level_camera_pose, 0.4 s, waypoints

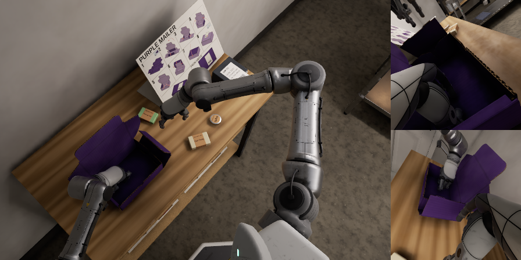R -60 1155 583, 0 100 0, -93 0 -36, 50, tips 11 6 134, 16 97 135, 7 47 80, -11 44 72. L -270 1300 375, 0 100 0, -66 0 -75, 12, tips 17 -30 120, 18 -70 120, 7 -47 76, -11 -44 67. Base. Camera 1303, 2 90 43, 100 -2 0
R485789396500600500407500464050t500500500i500500500m500500500r500500500 L433825344500600500434500425012t500500500i500500500m500500500r500500500 B500500500

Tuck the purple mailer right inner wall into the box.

R486789401500600500421500439050t501500500r500500501 L433827343500600499434499425020t499504502i499495503m500500502r500501502
